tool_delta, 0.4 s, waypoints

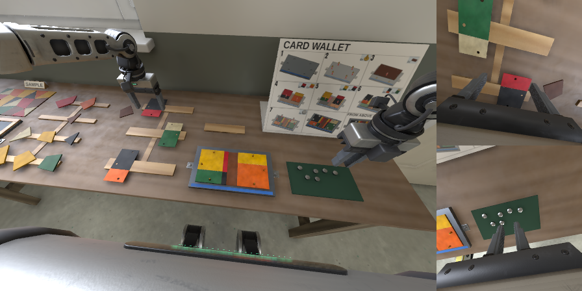R 335 341 194, 0 100 0, 99 0 -11, 21. L -266 368 458, 0 100 0, -99 0 11, 91. Base. Head 5 54. Camera 433, 0 81 59, 100 0 0

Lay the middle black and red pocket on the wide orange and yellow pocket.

R500500500 L476527521499499500500 B500500500 E499500
